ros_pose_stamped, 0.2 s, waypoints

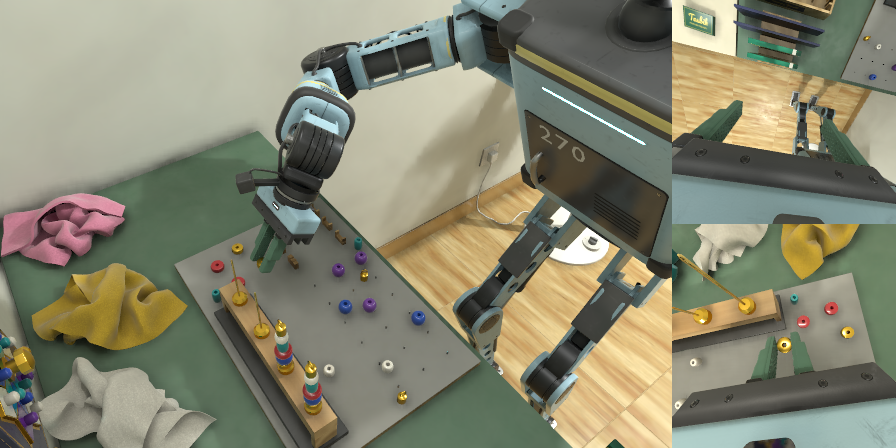R 605 -213 91, 52 0 -85, 1 -100 0, 20. L 356 325 353, 0 0 -100, 0 -100 0, 110. Base. Camera 821 311 743, -40 -57 -72, -82 57 0
right_pose: {position: {x: 0.6052, y: -0.2131, z: 0.0912}, orientation: {x: -0.963, y: -0.003, z: -0.270, w: 0.000}}
right_gripper: {position: 0.0199}
left_pose: {position: {x: 0.3560, y: 0.3249, z: 0.3525}, orientation: {x: 1.000, y: -0.001, z: 0.000, w: 0.000}}
left_gripper: {position: 0.1100}
base: {forward: 0.0000, left: 0.0000, turn_left: 0.000}

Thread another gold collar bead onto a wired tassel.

right_pose: {position: {x: 0.6127, y: -0.1757, z: 0.1262}, orientation: {x: -0.963, y: -0.003, z: -0.269, w: -0.001}}
right_gripper: {position: 0.0102}
left_pose: {position: {x: 0.3561, y: 0.3248, z: 0.3523}, orientation: {x: 1.000, y: -0.001, z: 0.000, w: 0.000}}
base: {forward: 0.0000, left: -0.0002, turn_left: 0.000}
